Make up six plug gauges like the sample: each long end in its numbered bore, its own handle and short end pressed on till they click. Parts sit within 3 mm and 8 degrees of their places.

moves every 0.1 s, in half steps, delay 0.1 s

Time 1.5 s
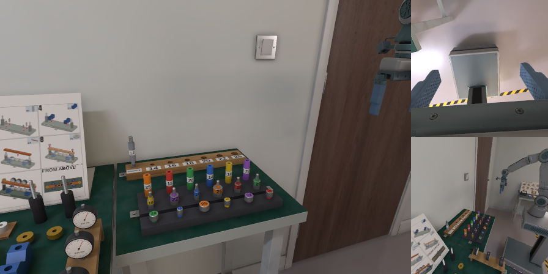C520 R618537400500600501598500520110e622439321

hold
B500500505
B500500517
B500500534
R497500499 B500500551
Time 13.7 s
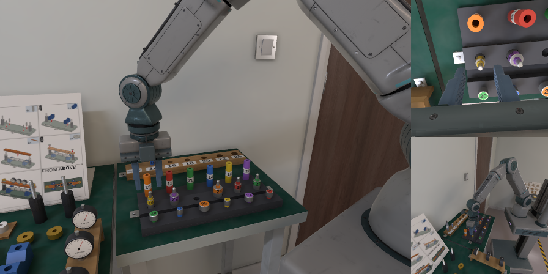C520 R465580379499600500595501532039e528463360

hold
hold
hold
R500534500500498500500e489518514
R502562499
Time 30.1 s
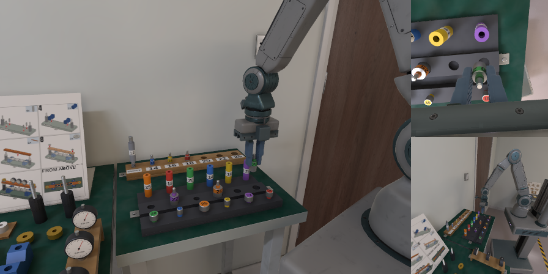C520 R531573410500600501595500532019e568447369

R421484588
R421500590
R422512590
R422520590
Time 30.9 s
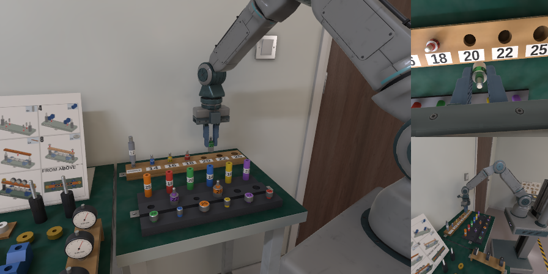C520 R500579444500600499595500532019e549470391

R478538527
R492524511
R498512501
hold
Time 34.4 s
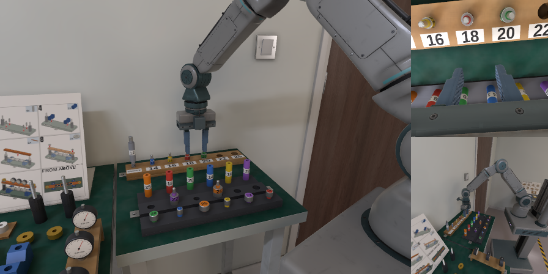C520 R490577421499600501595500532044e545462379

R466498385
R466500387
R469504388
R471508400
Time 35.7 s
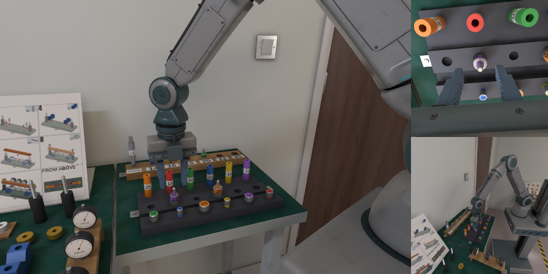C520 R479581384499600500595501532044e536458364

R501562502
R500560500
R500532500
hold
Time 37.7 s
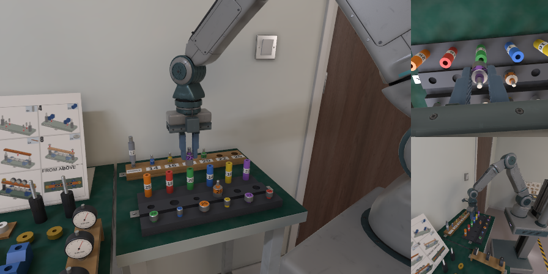C520 R490571408499600500595501532021e547456371

R548508597
R548512597e523522553
R548516597
R546520598
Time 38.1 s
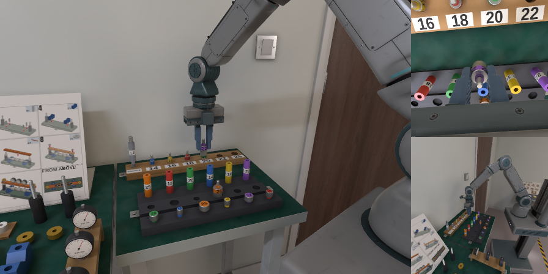C520 R500573428500600500595500532021e551460381

R545524596
R546530593
R541534584
R532540567
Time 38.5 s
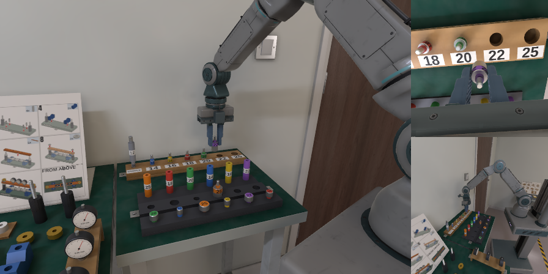C520 R509579446500600500595500532021e554468392

R520536544
R510528520
R502516504
hold
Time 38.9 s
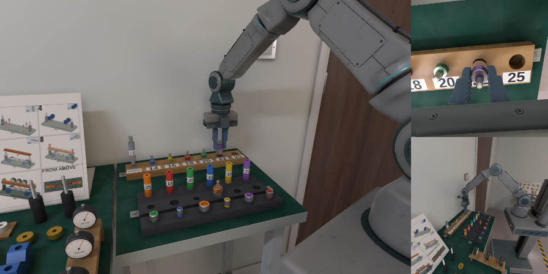C520 R512585452500600500595500532021e554473397

hold
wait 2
R502502499
R503504501
R503508501
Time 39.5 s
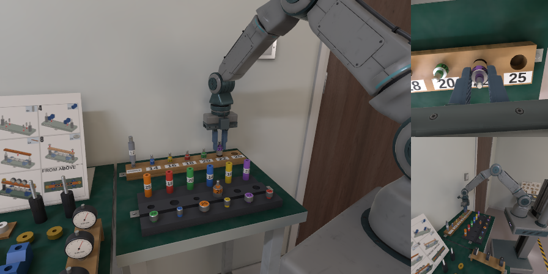C520 R512586452500600500595500532021e554473397

R500510500
R499510498
R499510498
R500512500
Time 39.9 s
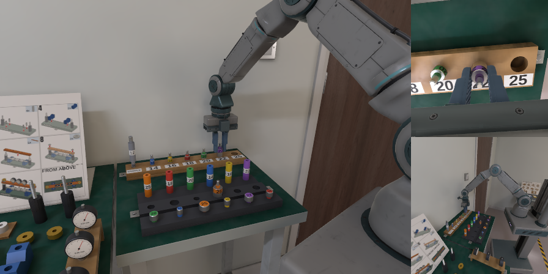C520 R512587452500600500595500532021e554474398

R500514500
R500512500
R500508500
R500504500
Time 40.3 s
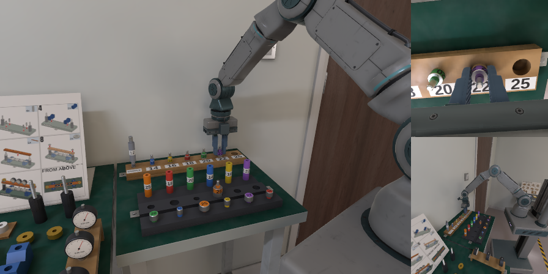C520 R512590452500600500595500532021e553475398

hold
hold
R500502500500500500521
hold
hold
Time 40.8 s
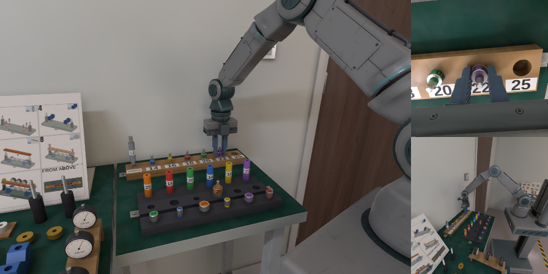C520 R512591452500600500595500532042e553476399

hold
R500490500
R500458500
R499432489500500500505
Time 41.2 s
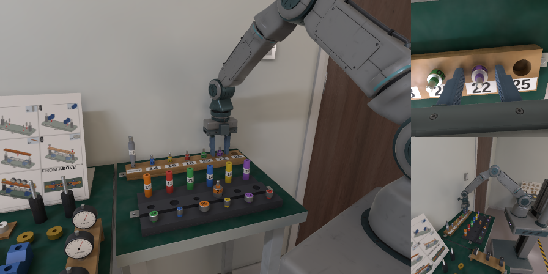C520 R512588452500600500595500532042e554474398

R498434456
R494456422
R493476403
R494484397
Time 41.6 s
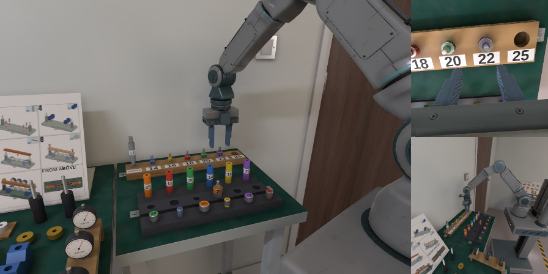C520 R511578439500600501595500533047e555463388

R493492395
R493494395
R493498395
R493500395
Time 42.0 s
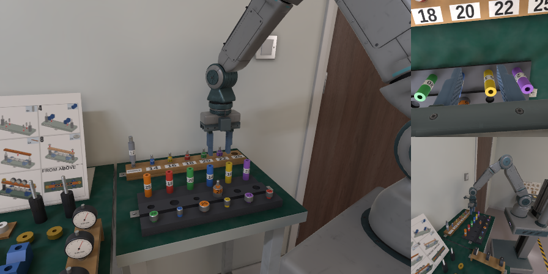C520 R509577418500600501595500532047e555455376

R493502395
R493504400
R494510415
R497516437
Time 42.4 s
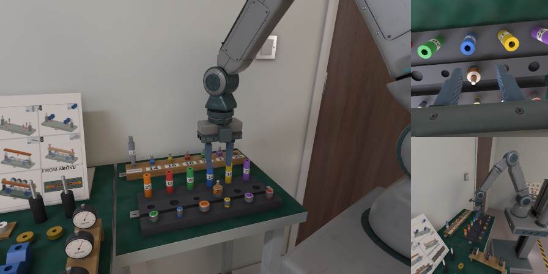C520 R508578398500600500595500532047e553450367

R496520466
R498518488
R500510500
hold
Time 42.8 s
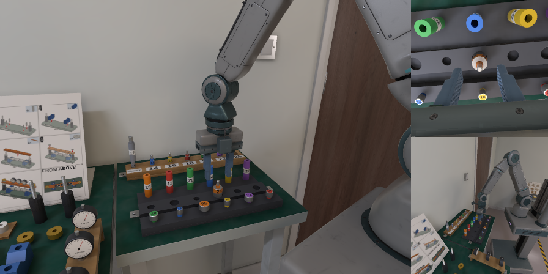C520 R507581394500600500595500532047e551451366

hold
hold
R500534500e486518521
R499562498
R499560498
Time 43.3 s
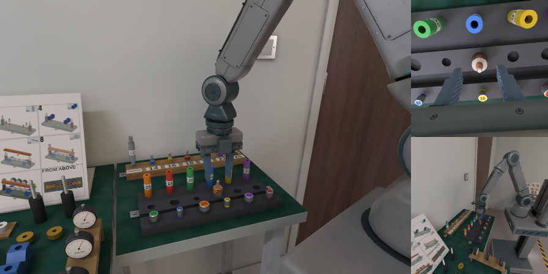C520 R508585394500600500595500532047e548454370

R500530500
R502508499501500502500
hold
hold
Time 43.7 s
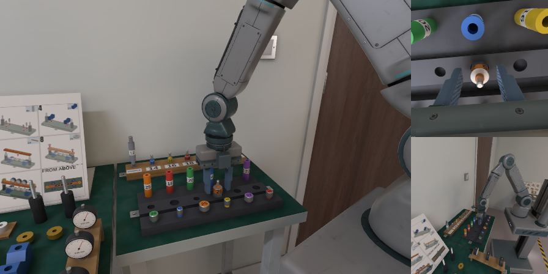C520 R507591394499600500595501532047e546456371

R500500500500500500460
R500500500500500500460
R500500500500500500465
R500500500
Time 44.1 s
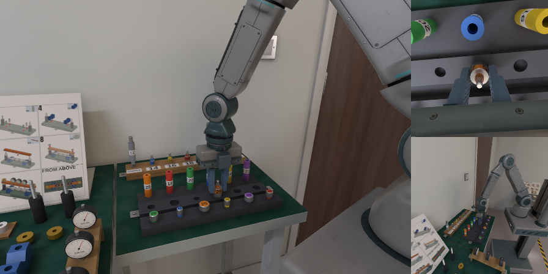C520 R507591394499600500595501532024e546456371

R500496500
R500474500
R500446504
R507424523
R513418547
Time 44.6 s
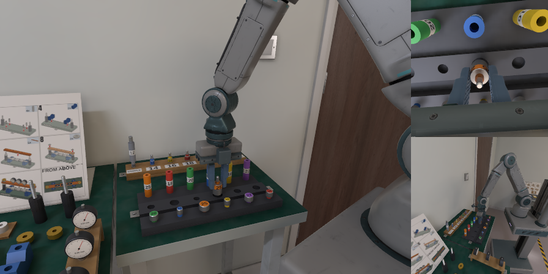C520 R507584394499600500595501532024e552452368

R521434575
R527454592
R531478603
R533490607
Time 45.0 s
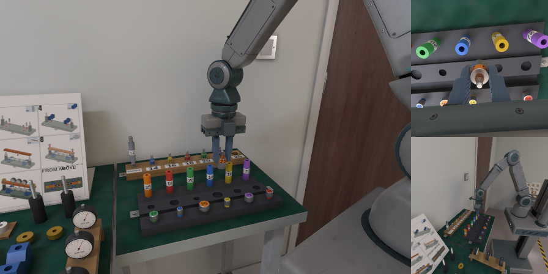C520 R512572410499600500595501532024e559450371

R531500608
R531504608
R530512606
R532518605
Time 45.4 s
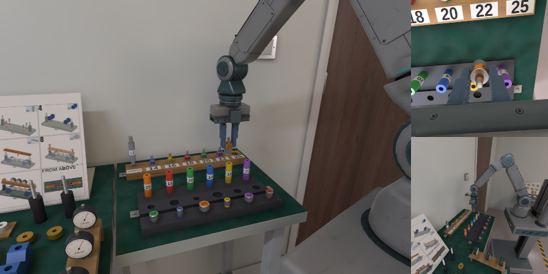C520 R518572431499600500595501532024e561456382

R531528603
R529534600
R524542578
R517546554
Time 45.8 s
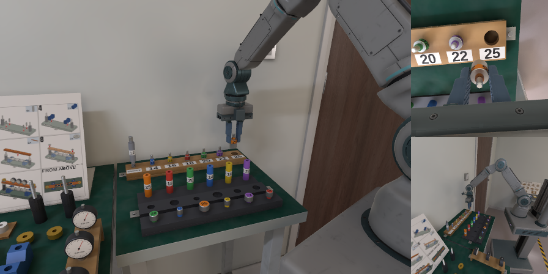C520 R524578452500600500595501532024e562467395

R507538528
R501524511
R500510500
hold
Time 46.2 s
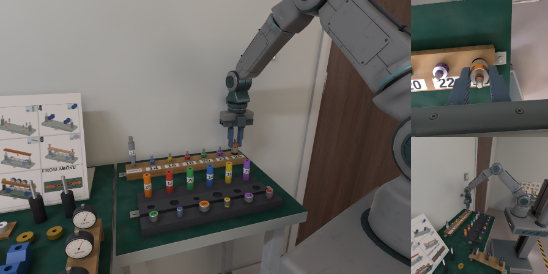C520 R526585457499600500595500532024e562471398

hold
hold
R500500500
R500502500
R500506500
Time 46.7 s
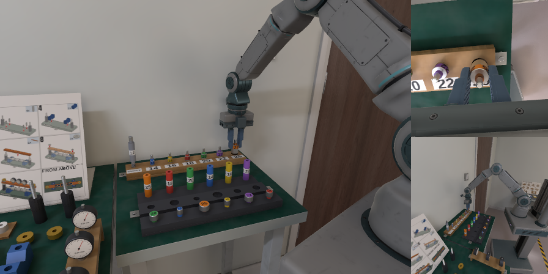C520 R526585457499600500595500532024e562471398

R500508500
R502512499
R500512500
R500512500
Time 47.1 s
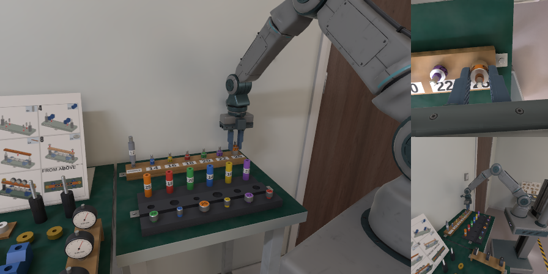C520 R526588457499600500595500532024e561472399

R500510500
R502510499
R502510499
R500508500
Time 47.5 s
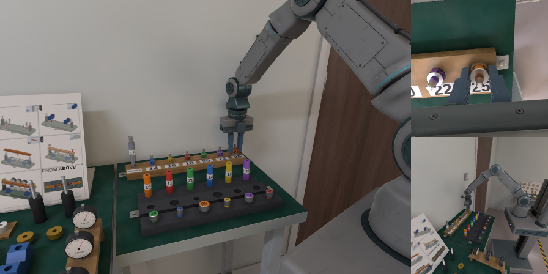C520 R526590457499600500595500532024e561473400

hold
hold
R500500500
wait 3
R500500500500500500521
hold
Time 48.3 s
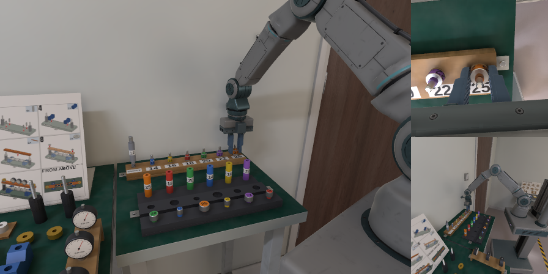C520 R526590457500600500595500532029e561474400

hold
hold
R500494500
R500466500
R497438495500500500496
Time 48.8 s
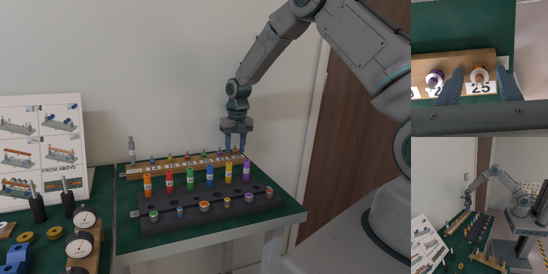C520 R526590457500600500595500532045e561472399

R482432464
R463446429
R451464404
R449476396
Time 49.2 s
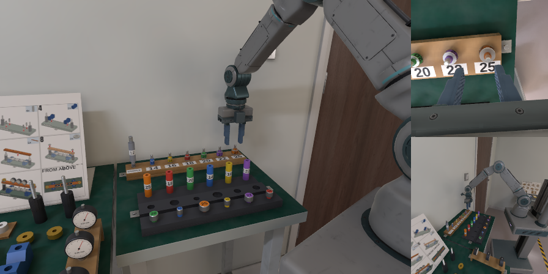C520 R521577448499600501595500532041e560463389

R450486395
R448490394
R446492395
R448496399
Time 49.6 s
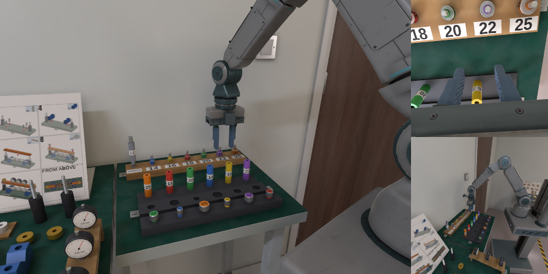C520 R511575427499600501595500532041e555456378

R456504410
R466512430
R479516459
R493518486
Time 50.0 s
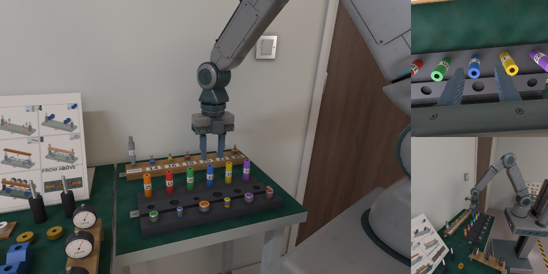C520 R502576410499600501595501532041e551454372

R500512500
hold
R500500500
hold
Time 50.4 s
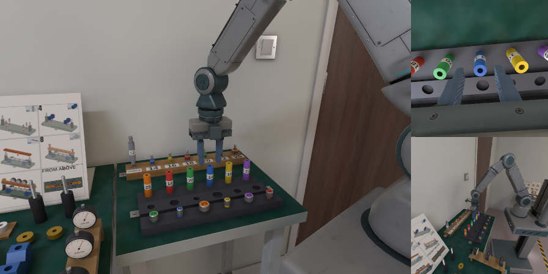C520 R502578409499600500595501532041e550455372

hold
R500532500
R502560499
R502560499
R500532500
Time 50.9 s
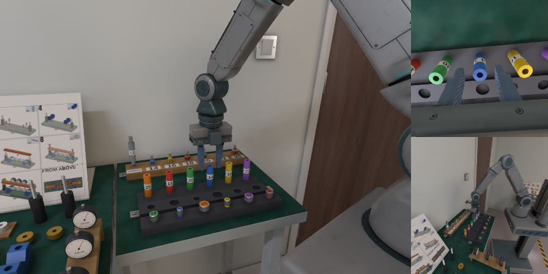C520 R502586409499600500595501532041e546459376

hold
hold
hold
R500500500500500500460
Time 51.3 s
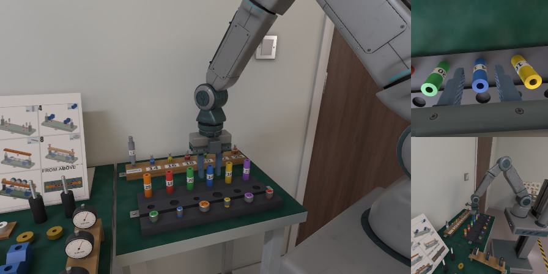C520 R502588409499600500595501532041e546460376

hold
hold
hold
R501486502
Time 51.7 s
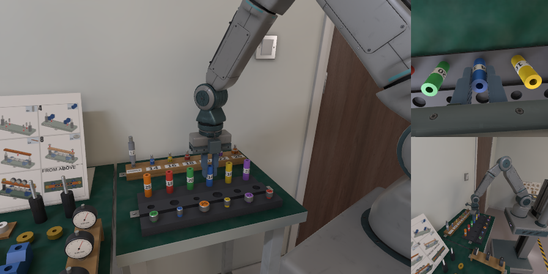C520 R502588409499600500595501532018e546460376

R501460502
R480444510
R444448527
R410462544
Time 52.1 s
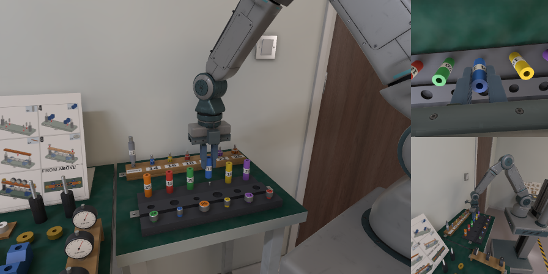C520 R498579411499600500595501532018e547458374

R398470550e459542526
R398474550e457548529
R398476550
R398480550500500500500
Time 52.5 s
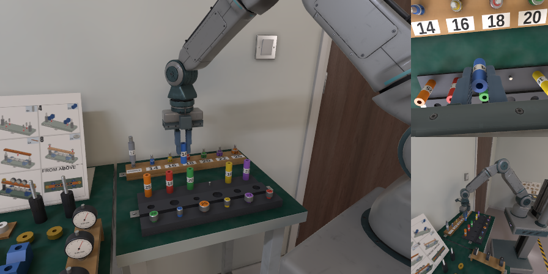C520 R477573421500600500595500532018e538467379

R396482551
R406488549
R417496540
R445506528
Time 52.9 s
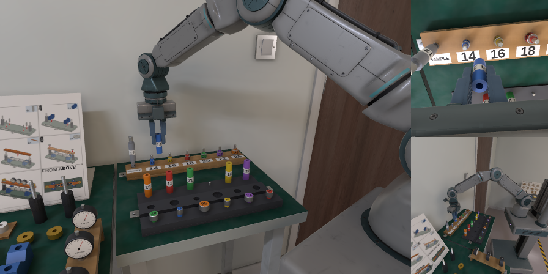C520 R458571430500600499595500532018e527483384

R473514514
R493514504
R500506500
R500500500498500501500
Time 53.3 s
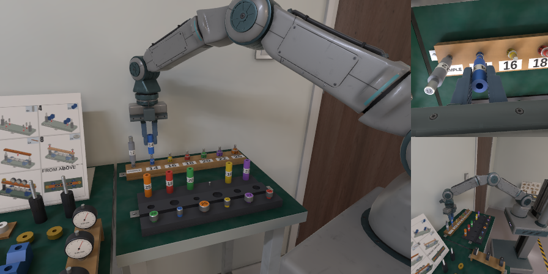C520 R454573432500600500595500532018e524488385

hold
hold
R502502499
R502506499
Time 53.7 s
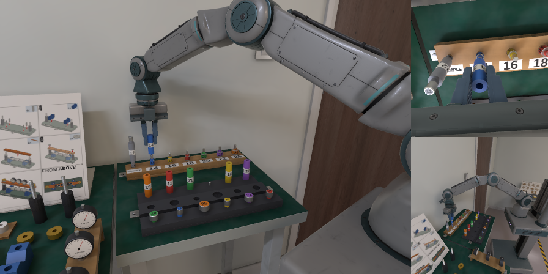C520 R455573432499600499595501532018e524488385

R503514501
R503520501
R500524500
R500522500
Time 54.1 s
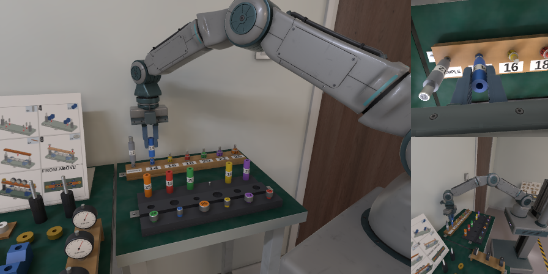C520 R455577432499600499595501532018e524489386

R500522500
R502522499
R502514499
R500504500
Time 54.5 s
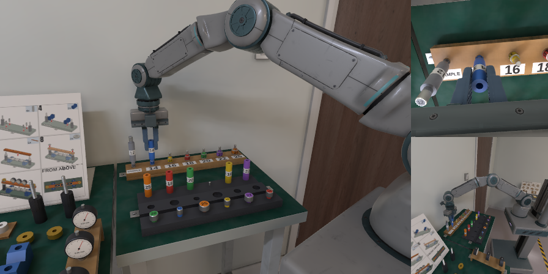C520 R455578432499600499595501532018e523489386

R500502500
hold
R502502499
hold
